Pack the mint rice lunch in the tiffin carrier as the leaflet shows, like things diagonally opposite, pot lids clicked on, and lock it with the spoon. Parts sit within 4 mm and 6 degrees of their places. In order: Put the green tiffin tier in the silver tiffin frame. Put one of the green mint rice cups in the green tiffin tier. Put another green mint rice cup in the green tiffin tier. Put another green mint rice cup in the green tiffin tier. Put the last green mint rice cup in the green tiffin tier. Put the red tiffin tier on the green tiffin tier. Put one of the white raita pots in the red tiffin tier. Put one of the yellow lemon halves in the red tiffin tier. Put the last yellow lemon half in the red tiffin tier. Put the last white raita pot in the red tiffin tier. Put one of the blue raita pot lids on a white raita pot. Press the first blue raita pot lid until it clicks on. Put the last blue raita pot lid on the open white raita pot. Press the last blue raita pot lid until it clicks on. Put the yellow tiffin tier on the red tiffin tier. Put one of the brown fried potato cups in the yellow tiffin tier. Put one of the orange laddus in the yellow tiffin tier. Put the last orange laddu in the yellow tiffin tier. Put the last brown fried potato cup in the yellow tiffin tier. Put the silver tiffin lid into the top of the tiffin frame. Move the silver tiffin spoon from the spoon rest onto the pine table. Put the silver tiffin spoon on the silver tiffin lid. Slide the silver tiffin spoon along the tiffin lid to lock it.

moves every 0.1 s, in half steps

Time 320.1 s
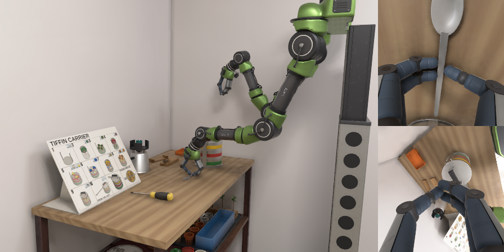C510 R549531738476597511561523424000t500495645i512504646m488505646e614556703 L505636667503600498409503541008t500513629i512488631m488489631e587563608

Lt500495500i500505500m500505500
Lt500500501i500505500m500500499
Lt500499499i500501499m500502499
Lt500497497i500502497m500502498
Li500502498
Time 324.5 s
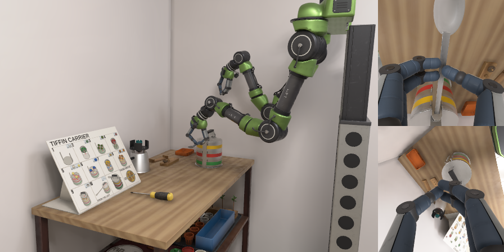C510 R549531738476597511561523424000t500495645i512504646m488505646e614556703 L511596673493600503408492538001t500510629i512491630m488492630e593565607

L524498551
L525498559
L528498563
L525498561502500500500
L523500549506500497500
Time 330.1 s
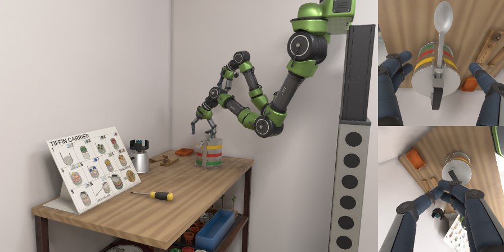C510 R549531738476597511561523424000t500495645i512504646m488505646e614556703 L520585693498599515407492537091t500555646i512447647m488446647e590562616

Lt500489500i500511500m500511500
Lt500488500i500511500m500511500
Lt500488500i500512500m500511500
Lt500488500i500512500m500512500
Lt500488500i500512500m500512500
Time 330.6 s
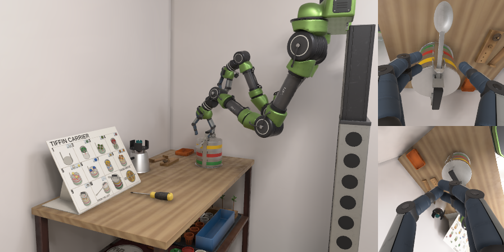C510 R549531738476597511561523424000t500495645i512504646m488505646e614556703 L520585693498599515407492537057t500537646i512463647m488463647e590562616

Lt500488500i500512500m500512500
Lt500488500i500513500m500513500
Lt500487500i500513500m500513500
Lt500492500i500509500
Lt500495499i500504499m500504499
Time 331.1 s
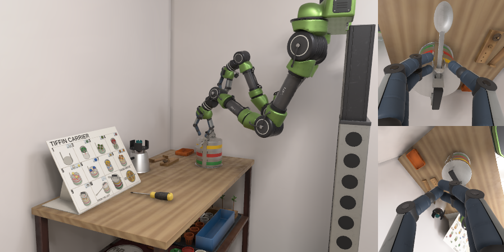C510 R549531738476597511561523424000t500495645i512504646m488505646e614556703 L520585693498599515407492537022t500519646i512481647m488480647e590562616

Lt500496500i500504500m500504500
Lt500495499i500504499m500504499
Lt500491497i500507498m500508498
Lt500498499i500502499m500502499
Lt500502501i500500501m500500501
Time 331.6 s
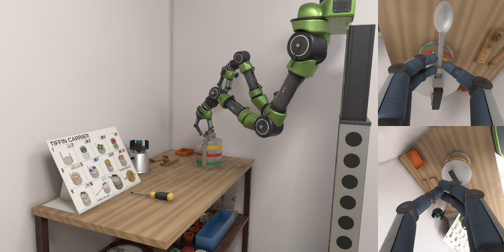C510 R549531738476597511561523424000t500495645i512504646m488505646e614556703 L520585693498599515407492537007t500512644i512487645m488487645e590562616

Lm500498501
Li500499501
hold
hold
L499498492495500505500
L496498486490500512500
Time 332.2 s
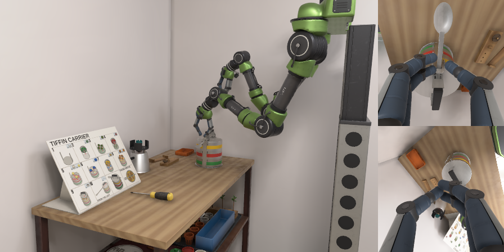C510 R549531738476597511561523424000t500495645i512504646m488505646e614556703 L520585693497599514408492537013t500515646i512485647m488485646e591562616

L493498481485500518500
L491498477483500521500
L488498475481500523500
L489498477481500521500
L491498477481500521500
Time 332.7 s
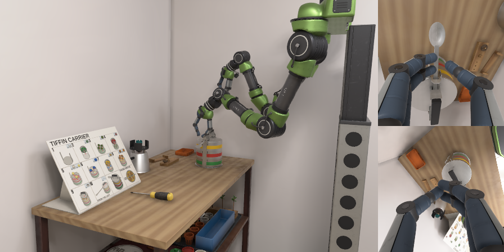C510 R549531738476597511561523424000t500495645i512504646m488505646e614556703 L517585688482598502409483539013t500515646i512485647m488485646e593562616

L490498475481500521500
L490498475481502523500
L490498475481502523500
L491500477481502523500
L490502475481502521500
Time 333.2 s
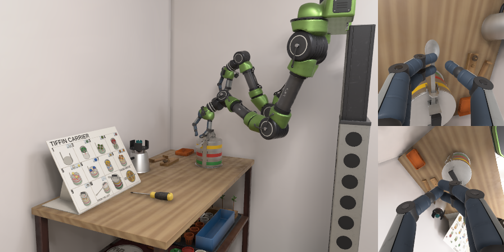C510 R549531738476597511561523424000t500495645i512504646m488505646e614556703 L514585683467594490413474543013t500515646i512485647m488485646e596564615

L491504477481504521500
L490506475481504521500
L490510473479506523500
L488512472478506526500
L487516470476508528500
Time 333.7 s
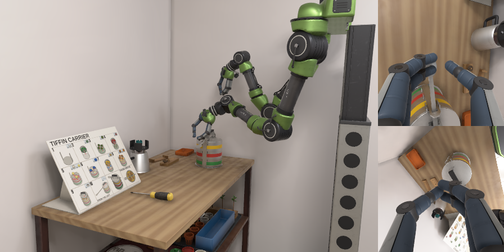C510 R549531738476597511561523424000t500495645i512504646m488505646e614556703 L511587678452585478420467550013t500515646i512485647m488485646e599565612

L485518468474508528500
L485518470474510526500
L488518472475510524500
L490524473477510522500
L491534477481508521500
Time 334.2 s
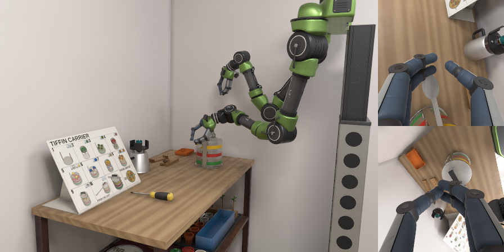C510 R549531738476597511561523424000t500495645i512504646m488505646e614556703 L508590672436570468430464561013t500515646i512485647m488485646e603567608

L494550485484506516500
L500560498
L508552513
L514536526
L515512532
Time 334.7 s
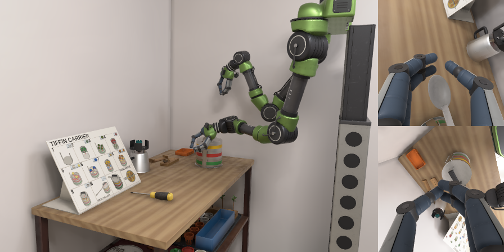C510 R549531738476597511561523424000t500495645i512504646m488505646e614556703 L508600674432565466433463564013t500515646i512485647m488485646e604567607

L515494532
L511478521
L508468513
L506470515
L508480525
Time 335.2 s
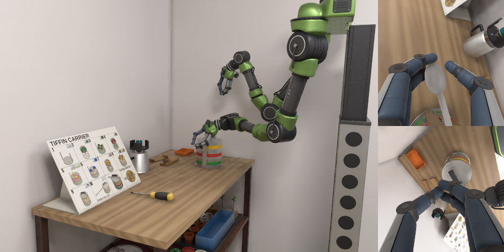C510 R549531738476597511561523424000t500495645i512504646m488505646e614556703 L510596678432565466433463564013t500515646i512485647m488485647e603566610

L509490533
L511496533
L511498531
L512498527
L513498520
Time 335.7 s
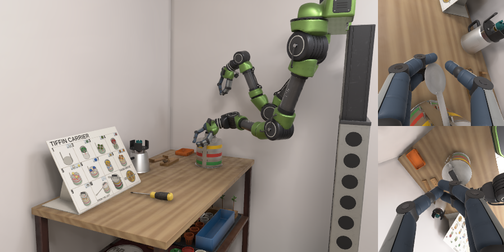C510 R549531738476597511561523424000t500495645i512504646m488505646e614556703 L512596685432565466433463564013t500515646i512485647m488485647e602565615

L512498514
L510498513
L508498511
hold
L505500503
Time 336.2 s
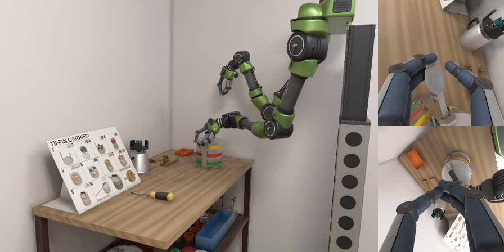C510 R549531738476597511561523424000t500495645i512504646m488505646e614556703 L513595688432565466433463564013t500515646i512485647m488485647e601564617

hold
hold
L502498498
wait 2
L505498507
L509498517i500500499
L512498525
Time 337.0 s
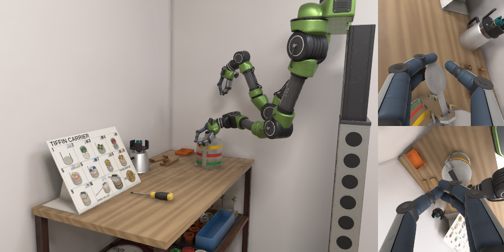C510 R549531738476597511561523424000t500495645i512504646m488505646e614556703 L514596689432565466433463564013t500515646i512485647m488485647e601564618

L514498526
L511498519
hold
hold
Li500500501
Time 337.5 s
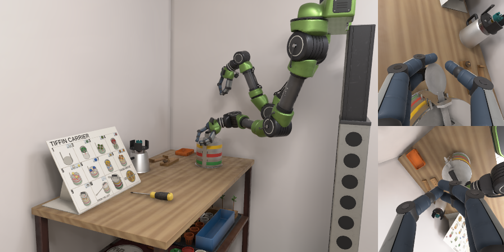C510 R549531738476597511561523424000t500495645i512504646m488505646e614556703 L516596693432565466433463564013t500515646i512486646m488485647e601562621

hold
hold
L496500484
L490498471
L486492464
L487480466
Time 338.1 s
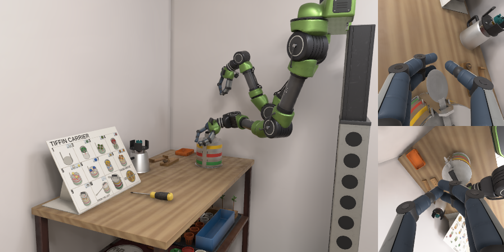C510 R549531738476597511561523424000t500495645i512504646m488505646e614556703 L514596690432565466433463564013t500515646i512485647m488485647e601563619

L493464477
L498454486
L501456496505498493500
L504464499508496487500
L506470501515494476500
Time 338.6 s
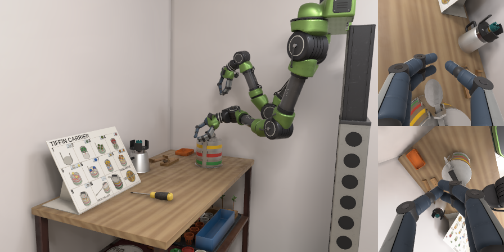C510 R549531738476597511561523424000t500495645i512504646m488505646e614556703 L513588687434567467431464563013t500515646i512485647m488485647e601564617

L508472501520490469500
L508470501523490464500
L507470503523490462500
L507470503522490460500
L507470503522490460500
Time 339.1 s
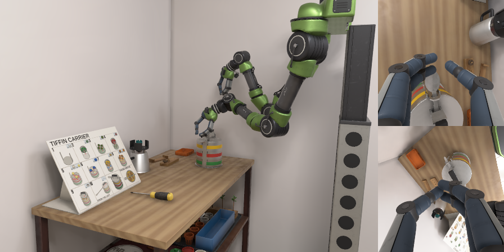C510 R549531738476597511561523424000t500495645i512504646m488505646e614556703 L515583688455585474420474554013t500515646i512485647m488485647e597562620

L507468503522490460500
L506468501522490460500t500504500i500496500m500496500
L504468501522490460500t500513500i500488500m500488500
L504470499522490458500t500520500i500480500m500480500
L504470499522490460500t500525500i500475500m500475500
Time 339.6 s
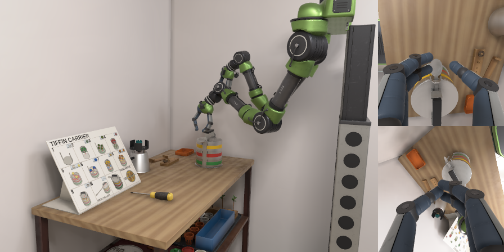C510 R549531738476597511561523424000t500495645i512504646m488505646e614556703 L517578689482597486411490545034t500526646i512475647m488475647e589558624

L504472499521490463500t500527500i500472500m500473500
L502476500518492469500t500520500m500479500
L502480500515494476500
Li500495499
hold
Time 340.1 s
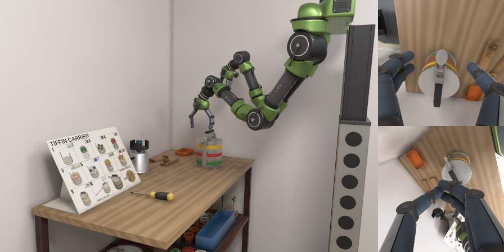C510 R549531738476597511561523424000t500495645i512504646m488505646e614556703 L517573689504600497408505539089t500553646i512448647m488447647e583555625

L502496498
hold
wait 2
Rt500498501i500502501m500503501
Rt500479503i500521503m500521503
Rt500458502i500539502m500540502
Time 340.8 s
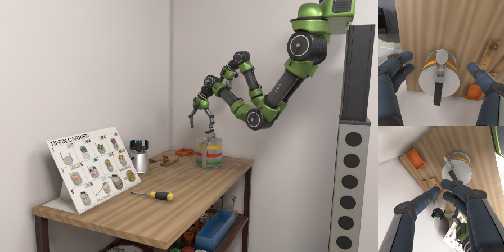C510 R549531738476597511561523424013t500485647i512514649m488515648e614556703 L517573689505600498408505539090t500554646i512447647m488447647e582555625

Rt500456500i500542500m500543500
Rt500469497i500532497
hold
Rm500506498
hold
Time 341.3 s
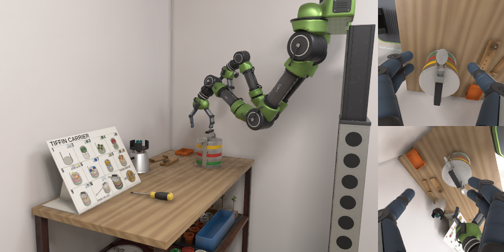C510 R549531738476597511561523424089t500446645i512552647m488552647e614556703 L517573689505600498408505539090t500554646i512447647m488447647e582555625

hold
hold
hold
hold
R501498496
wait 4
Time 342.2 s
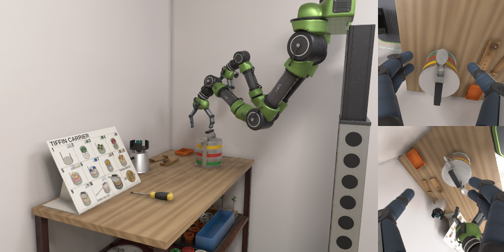C510 R549531738476597511561523424090t500446645i512553646m488553646e614556703 L517573689505600498408505539090t500554646i512447647m488447647e582555625

hold
hold
hold
hold
hold
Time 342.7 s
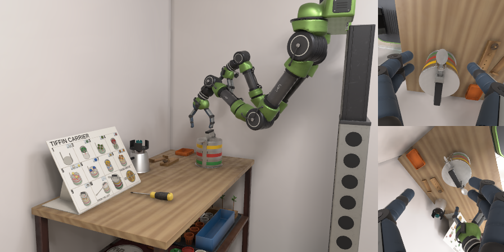C510 R549531738476597511561523424090t500446645i512553646m488553646e614556703 L517573689505600498408505539090t500554646i512447647m488447647e582555625

done
